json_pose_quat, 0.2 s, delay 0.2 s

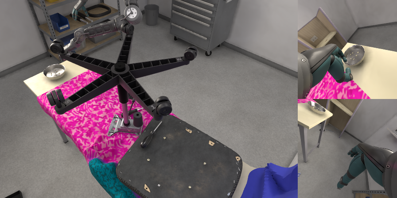R 162 -282 136, 0 0 -100, 100 0 0, 96, tips 15 -12 123, 21 106 124, 4 106 125, -13 107 122. L 501 228 118, 8 -3 -100, -93 36 -9, 13, tips 17 -27 106, 17 -67 108, 6 -44 74, -10 -40 66. Base. Camera 826 1560 1023, -42 -56 -71, -80 61 0
{"right": {"position": [0.162, -0.282, 0.136], "rotation": [0.002, 0.708, 0.706, 0.000], "gripper": 0.096, "thumb": [0.015, -0.012, 0.123], "index": [0.021, 0.106, 0.124], "middle": [0.004, 0.106, 0.125], "ring": [-0.013, 0.107, 0.122]}, "left": {"position": [0.501, 0.228, 0.118], "rotation": [0.026, -0.565, 0.824, -0.035], "gripper": 0.013, "thumb": [0.017, -0.027, 0.106], "index": [0.017, -0.067, 0.108], "middle": [0.006, -0.044, 0.074], "ring": [-0.010, -0.040, 0.066]}, "base": [0.000, 0.000, 0.000]}

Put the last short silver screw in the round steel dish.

{"left": {"position": [0.475, 0.228, 0.126], "gripper": 0.033, "thumb": [0.014, -0.011, 0.116], "index": [0.015, -0.083, 0.118], "middle": [0.006, -0.044, 0.075], "ring": [-0.010, -0.040, 0.065]}}
